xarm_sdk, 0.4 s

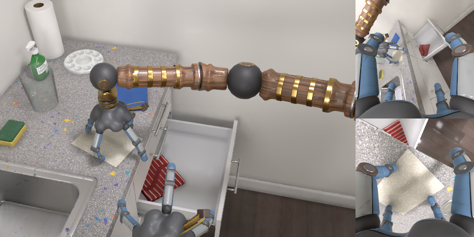R 912 -241 456, 0 1 -100, 34 94 0, 124, tips 0 -72 179, 119 0 175, 0 72 179, -124 0 173. L 655 63 599, 18 -85 -50, -98 -15 -10, 195, tips 0 110 179, 110 0 179, 0 -110 179, -110 0 179. Camera 502 565 1418, 17 -70 -69, -97 -22 -1
right.set_servo_cartesian([912.1, -241.4, 456.3, 179.8, -0.3, 160.1])
right.set_gripper_position(541)
right.move_thumb(0.0, -71.9, 178.6)
right.move_index(119.4, 0.0, 175.2)
right.move_middle(0.0, 72.1, 178.5)
right.move_ring(-124.5, 0.0, 173.1)
left.set_servo_cartesian([654.9, 62.8, 599.5, -168.2, -59.1, -91.5])
left.set_gripper_position(850)
left.move_thumb(0.0, 109.8, 178.8)
left.move_index(109.9, 0.0, 178.8)
left.move_middle(0.0, -109.9, 178.8)
left.move_ring(-109.9, 0.0, 178.8)

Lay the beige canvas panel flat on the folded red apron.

right.set_servo_cartesian([912.0, -242.3, 475.7, 180.1, -0.3, 160.0])
right.set_gripper_position(478)
right.move_thumb(0.0, -56.5, 176.6)
right.move_index(116.4, 0.0, 176.8)
right.move_middle(0.0, 46.5, 174.5)
right.move_ring(-117.8, 0.0, 176.2)
left.set_servo_cartesian([655.5, 62.5, 599.2, -168.1, -59.1, -91.6])
